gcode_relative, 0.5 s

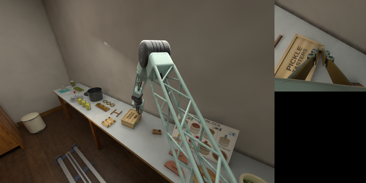R 946 179 108, 41 -9 -91, -21 -98 0, 14. Base. Head 0 27. Camera 72 210 830, 89 0 -45, 0 -100 0

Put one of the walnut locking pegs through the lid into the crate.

G91 G1 X0.0 Y0.0 Z0.0 A0.0 B0.0 C0.0 S26.2
